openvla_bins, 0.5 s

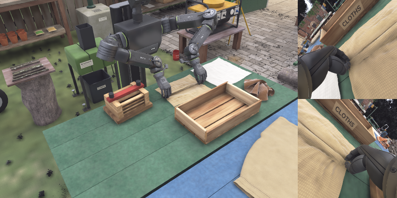R 104 -24 1425, 7 80 60, 51 49 -71, 0, tips 13 44 98, 18 52 105, 3 52 104, -10 50 102, -23 52 92. L 309 -108 1515, 7 80 59, -52 -48 71, 0, tips 15 -44 97, 17 -54 105, 3 -53 104, -10 -51 102, -23 -52 91. Base. Camera 858, -6 -80 -60

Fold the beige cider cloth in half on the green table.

128 128 128 128 128 128 60 127 112 133 128 137 131 128 133 130 128 132 128 128 132 128 128 128 127 128 128 128 59 127 144 133 129 120 130 128 125 129 128 125 128 128 125 128 128 128 128
